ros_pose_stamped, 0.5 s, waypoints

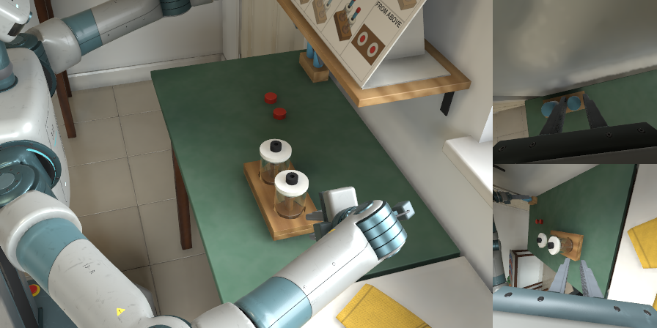R 580 -344 944, 0 71 -71, 1 -71 -71, 26. L 870 349 872, 34 -3 -94, -8 -100 1, 40. Base. Camera 251 -992 1720, 21 72 -66, 96 -27 1
right_pose: {position: {x: 0.5803, y: -0.3443, z: 0.9437}, orientation: {x: -0.924, y: -0.004, z: 0.000, w: 0.382}}
right_gripper: {position: 0.0258}
left_pose: {position: {x: 0.8700, y: 0.3489, z: 0.8723}, orientation: {x: 0.984, y: -0.039, z: 0.171, w: 0.010}}
left_gripper: {position: 0.0402}
base: {forward: 0.0000, left: 0.0000, turn_left: 0.000}

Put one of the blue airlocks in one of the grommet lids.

right_pose: {position: {x: 0.5810, y: -0.3446, z: 0.9438}, orientation: {x: -0.924, y: -0.004, z: 0.000, w: 0.382}}
left_pose: {position: {x: 0.8700, y: 0.3489, z: 0.8743}, orientation: {x: 0.985, y: -0.039, z: 0.170, w: 0.010}}
left_gripper: {position: 0.0002}
base: {forward: -0.0003, left: -0.0001, turn_left: 0.000}
